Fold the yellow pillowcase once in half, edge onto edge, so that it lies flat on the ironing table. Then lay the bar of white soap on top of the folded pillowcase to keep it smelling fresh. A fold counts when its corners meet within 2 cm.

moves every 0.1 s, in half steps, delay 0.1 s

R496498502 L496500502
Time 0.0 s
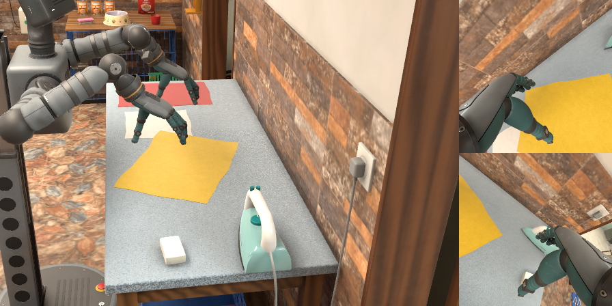C527 R463663580500600500598500520096t515488623i521606624m504606625r487607622l472604602e386643546 L466669657500600500402500480096t515512623i521394624m504394625r487393622l472396602e425637717

R496494502e504498500 L496494502
R496482502e504484500 L498480501e501482497
R498466501e503468501 L498464501e501466497
R498454501e507464501 L496454502e501458497
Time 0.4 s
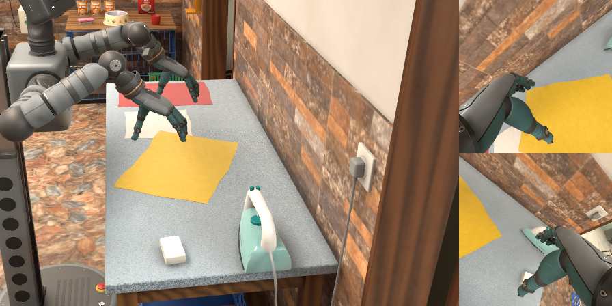C527 R463660580500600500598500520096t515488623i521606624m504606625r487607622l472604602e386641546 L466666657500600500402500480096t515512623i521394624m504394625r487393622l472396602e425635716

R496446502e513466500 L496448502e500454496
R497450504e509462500 L497452504e501456497
R496456502e504460500 L497456504e501458497
R496458502e504460500 L498458501e501460497
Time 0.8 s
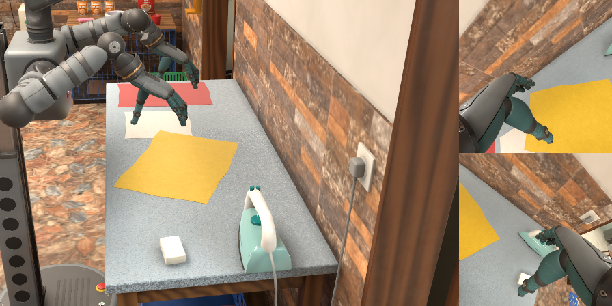C527 R463649580500600500598500520096t515488623i521606624m504606625r487607622l472604602e387632546 L466656657500600500402500480096t515512623i521394624m504394625r487393622l472396602e425625716

R498464501e497456499 L498464501e501462497
R498478501e491462500 L496480502e502474499
R496494502
hold
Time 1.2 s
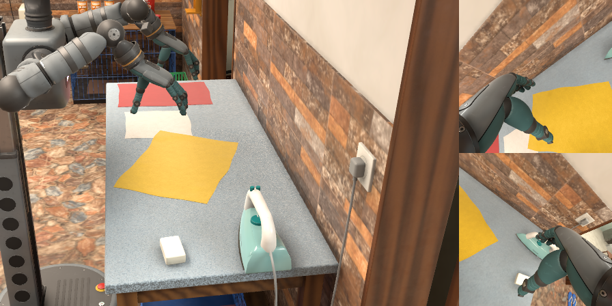C527 R463643580500600500598500520096t515488623i521606624m504606625r487607622l472604602e386623546 L466650657500600500402500480096t515512623i521394624m504394625r487393622l472396602e425617717

hold
hold
hold
R494532528500506500500t500505501i500495501m500494500r500495500l500496502 L505530531499506498500t500495501i500505501m500506500r500506500l500504502e493504535
R492570551499514498500t500511501i500489501m500489500r500489500l500492504 L510562560499514498500t500489501i500511501m500511500r500511500l500508504e487524572
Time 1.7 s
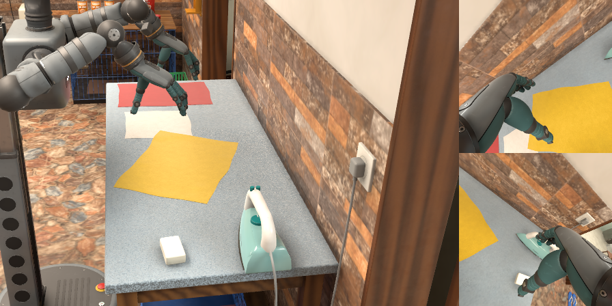C527 R463643580500600500598500520096t515488623i521606624m504606625r487607622l472604602e385623546 L466650657500600500402500480096t515512623i521394624m504394625r487393622l472396602e425617717

R490582561499516498500t500511501i500488501m500488500r500488500l500492504 L511574575500516500500t500489501i500512501m500512500r500512500l500508504e483542578
R490582561500516500500t500513500i500488500m500488500r500488500 L512574572500516500500t500487500i500512500m500512500r500512500e481558570
R490582556500516500500t500512500i500489500m500488500r500488500l501494503 L514574567500518500500t500488500i500511500m500512500r500512500l501506503
R492582555500518500500t500512500i500489500m500488500r500488500l501490503 L513574565500518500500t500488500i500511500m500512500r500512500l501509503
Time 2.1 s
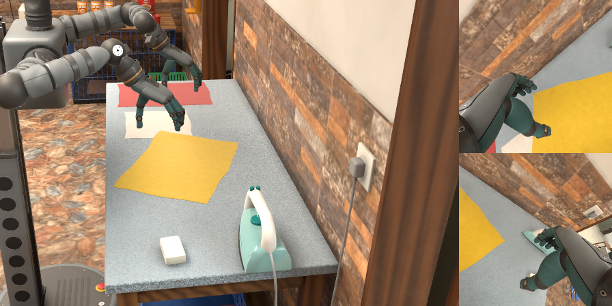C527 R461660592500600500600500509078t515500624i521592626m504594625r488594622l472596606e386622546 L469665672500600500400500491078t515500624i521408626m504406625r488406622l472404606e421625733

R492582555500518500500t500511500i500489500m500488500r500488500l501489502 L512574568500516500500t500489500i500511500m500512500r500512500l500511502
R490582556500516500500t500508500i500497500m500499500r500495500l500491501 L513574570500514500500t500492500i500503500m500501500r500505500l500509501
R491580558499516498500t500501500i500499500m500499500r500499500l500499500 L511572571500516500500t499500500i500501500m500501500r500501500l500502500
R493580557499516498500i500499500m500499500r500498500l500496500 L510572569499516498500t500501500i500501500m500501500r500502500l500504500
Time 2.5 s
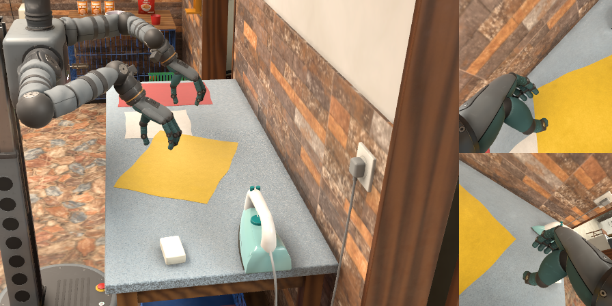C527 R460679604499600500600501496051t515514624i521580626m504580625r488580622l473584609e399635547 L473682686500600500400500504051t515486624i521420626m504420625r488420622l472416609e413636746

R492580555499516498500t500509499i500493499m500494499e557596545 L512574568499516498500t501491499i500507499m500506499
R491580554499516498500t500501500i500498500m500498500r500498500l500498500 L512572563500514500500t500499500i500502500m500502500r500502500l500502500
R494576546499514498500t500504500i500498500m500499500r500499500l500499500 L509570554500512500500t500495500i500503500m500502500l500501500e477520516
R495572534500510500500t500497500i500501500m500500501 L507566541501510497500t499503500i500499500
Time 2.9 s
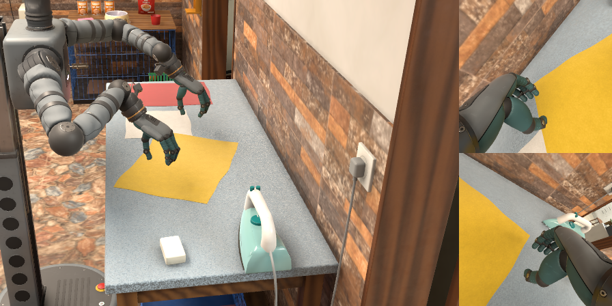C527 R458697616500600500599500483044t515518624i521576625m504578625r488579622l473581609e411657557 L476698701500600500401500517044t516482624i521424625m504422625r488421622l472419609e404644754

R496562518t500499500m500499500l500499500 L503558523t500501500
R498550505 L499550507500502500500i500499500
R498528501 L498528501
hold
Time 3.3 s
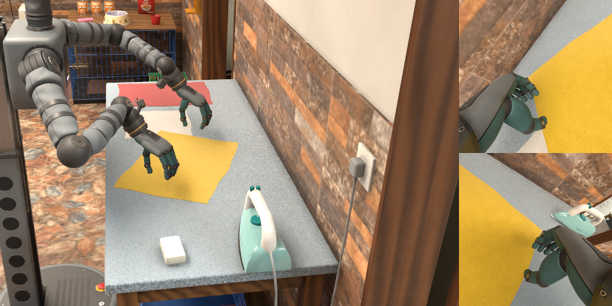C527 R458712621500600499598500479047t515516624i521577625m504578625r488578622l473581609e412667562 L477712707501600500402501522046t515484624i521423625m504422625r488421622l472419609e402649755

R497500499
hold
hold
hold
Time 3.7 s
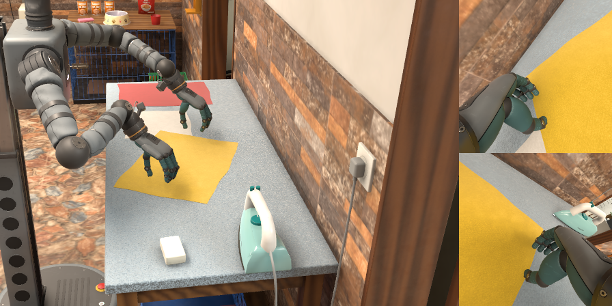C527 R458713621500600500598500479047t515516624i521577625m504578625r488578622l473581609e411667562 L477713707501600500402501522047t515484624i521422625m504422625r488421622l472419609e402649755

L497498499
R498496501 L497496499
hold
L497498499
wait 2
R500516500 L499518503
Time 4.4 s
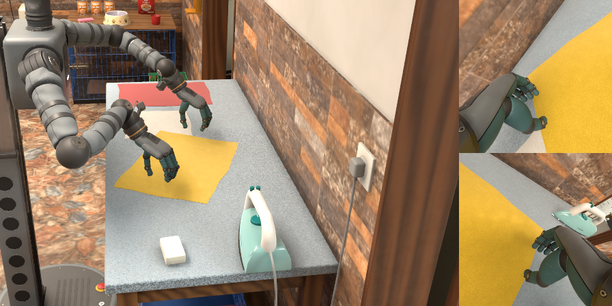C527 R458713621500600500598500479047t515516624i521577625m504578625r488578622l473581609e411667562 L477712707501600500402501522047t515484624i521422625m504422625r488421622l472419609e402649755

R500534500 L498534505
R497534499 L497532504
R497526499 L498524501
R498518501 L497518499
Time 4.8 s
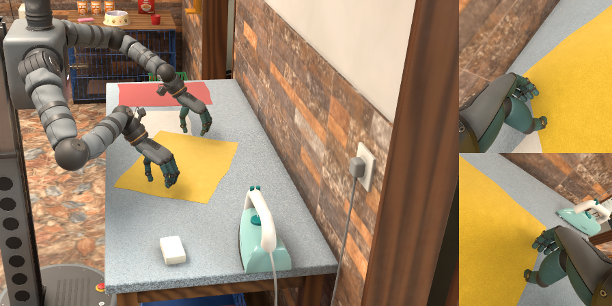C527 R458718621500600499598500479047t515516624i521577625m504578625r488578622l473581609e410669563 L477718708500600500402501522047t515484624i521422625m504422625r488421622l472419609e402652754

R498514501 L497516499500498500500
R498510501 L498510501
R498506501 L498506501
hold
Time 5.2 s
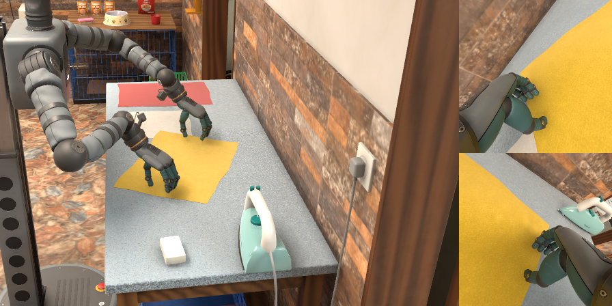C527 R458722621500600500598500479047t515516624i521577625m504578625r488578622l473581609e409670563 L477722708500600500402500521047t515484624i521422625m504422625r488421622l472419609e402654753

R497500499
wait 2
R500500500 L498500501
R500502500 L498504501
R498504501 L497506499
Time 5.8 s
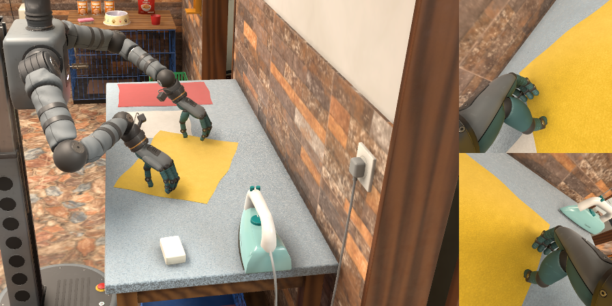C527 R458722621500600500598500479047t515516624i521577625m504578625r488578622l473581609e409670563 L477722708501600500402501521047t515484624i521422625m504422625r488421622l472419609e402654753

R497506499 L497506499
R497506499 L497506499
R497508499 L498506501
R498508501 L498506501
